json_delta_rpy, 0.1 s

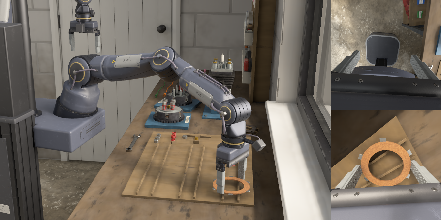R -161 -787 38, 0 0 -100, -94 33 0, 106. L 376 -20 291, 0 0 -100, 0 -100 0, 110. Base. Camera -1390 -1011 668, 90 31 -31, 33 -94 0

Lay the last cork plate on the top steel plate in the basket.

{"right": {"position": {"x": 14.0, "y": 9.0, "z": 11.3}, "rotation": {"roll": 0.0, "pitch": 0.0, "yaw": 0.5}, "grip": 0.88}}
